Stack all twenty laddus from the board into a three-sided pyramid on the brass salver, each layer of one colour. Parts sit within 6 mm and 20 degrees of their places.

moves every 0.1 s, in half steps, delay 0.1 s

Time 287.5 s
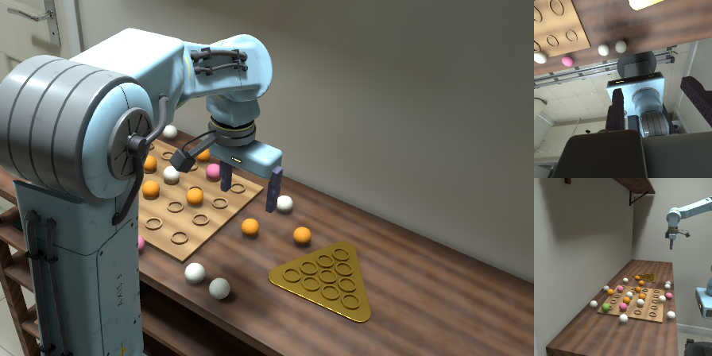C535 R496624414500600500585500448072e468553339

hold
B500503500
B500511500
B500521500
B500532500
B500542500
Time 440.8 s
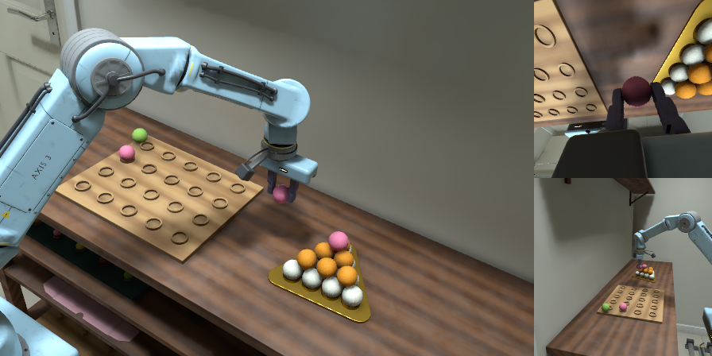C535 R519659456500600500587500451035e450580420

R567490425
R565494423499498499500
R564496424
R556498434
R547504445
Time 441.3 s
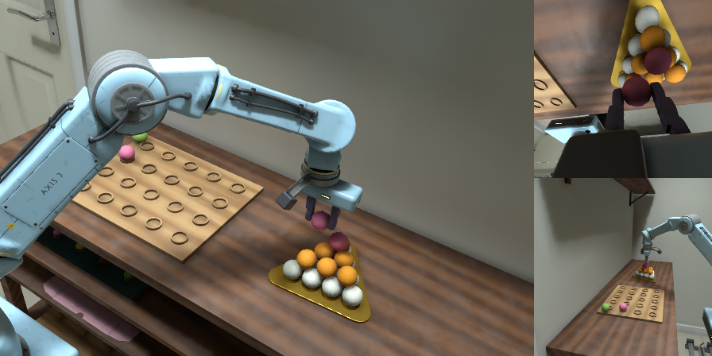C535 R537657435500600500588500452035e461584411

R535504461500498500500
R524504473
R512502487
hold
hold
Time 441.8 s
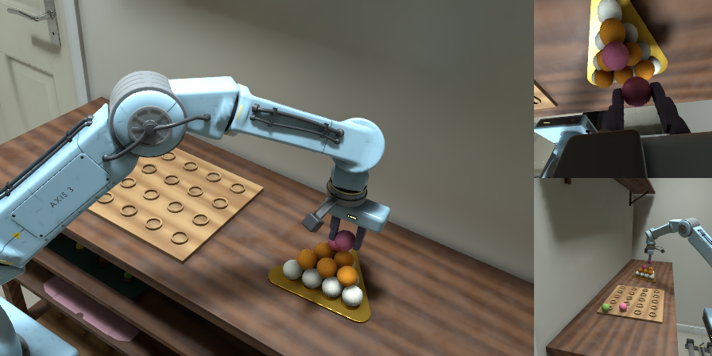C535 R546658425500600500588500452035e467588407

R500520500
R499538499
R499542499
R500530500
R500520500
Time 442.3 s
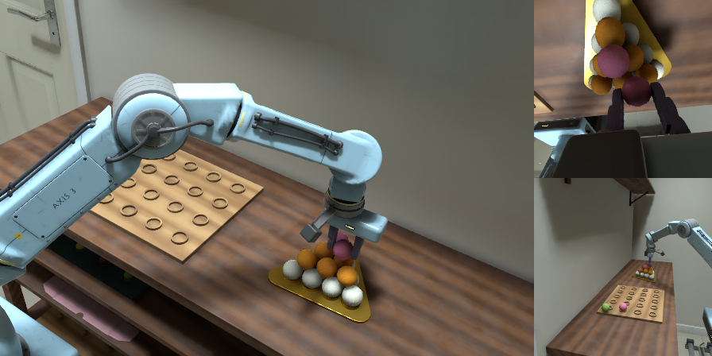C535 R545663425500600500588500452035e468589407

R500514500
R500508500
R500504500500500500513
hold
R500500500
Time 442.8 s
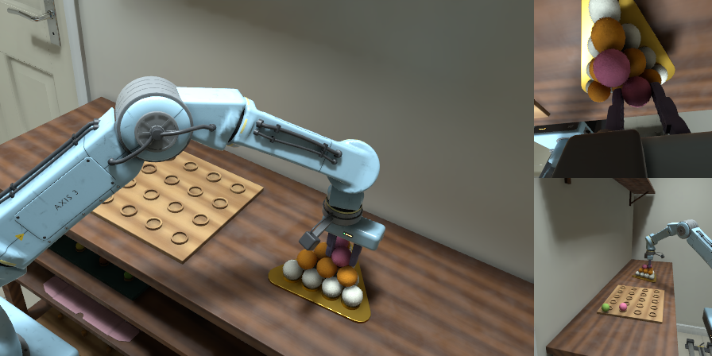C535 R545668425500600500588500452035e469590407

hold
hold
hold
R499482501
R494462502
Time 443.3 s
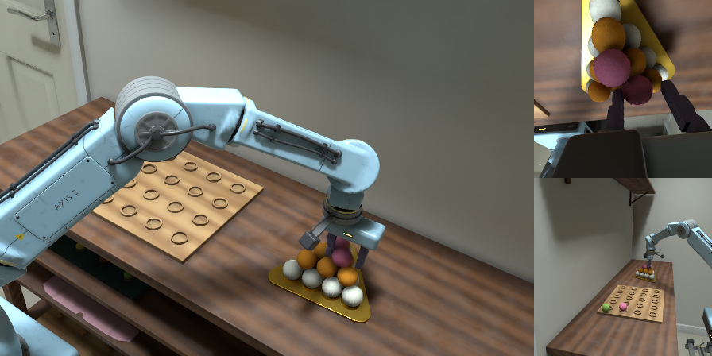C535 R545667425500600500588500452048e469590407

R484448512500506500500
R469448525500514500500
R445468546500518500500
R424492562500520500500
R415506570501520501500e437468540
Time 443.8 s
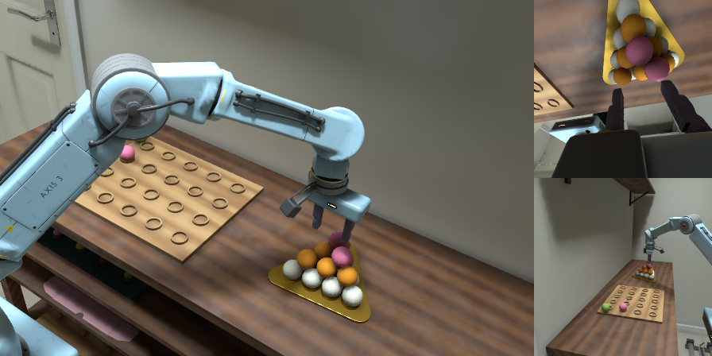C535 R536657432500600500582500443048e461583409

R412506570501520501500e438472539
R414506569499522501500
R414508569499522501500
R414508571500520500500
R412508570500518500500
